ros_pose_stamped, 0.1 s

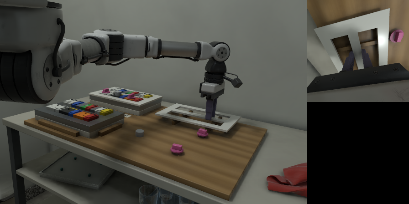R 862 -24 52, 0 0 -100, -99 -16 0, 24. Base. Camera 59 -440 339, 73 62 -27, 66 -75 5
pose: {position: {x: 0.8624, y: -0.0243, z: 0.0516}, orientation: {x: 0.763, y: -0.647, z: -0.001, w: 0.001}}
gripper: {position: 0.0240}
base: {forward: 0.0000, left: 0.0000, turn_left: 0.000}

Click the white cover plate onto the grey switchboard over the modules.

pose: {position: {x: 0.8521, y: -0.0146, z: 0.0896}, orientation: {x: 0.763, y: -0.647, z: -0.001, w: 0.001}}
gripper: {position: 0.0000}
